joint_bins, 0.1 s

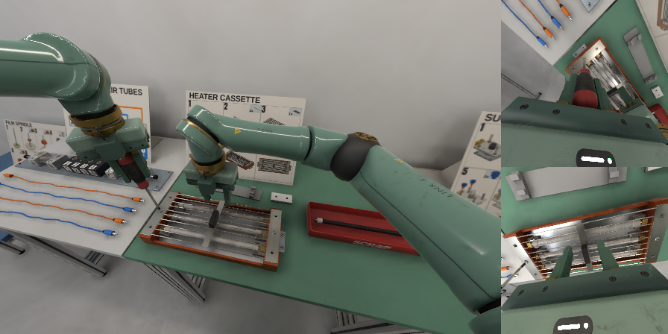R joints 91 5 -79 90 -142 123 58, 454 41 102, 0 1 -100, -30 -95 -1, 46. L joints 140 41 -125 107 144 -92 97, 475 213 198, 0 0 -100, 28 -96 0, 29. Torso joints 280. Base. Head -8 43. Camera 173 -11 471, 73 -10 -68, -13 -99 0

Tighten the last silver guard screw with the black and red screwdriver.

128 128 128 128 128 128 128 106 127 128 128 128 127 129 128 0 128 128 128 128 128 128
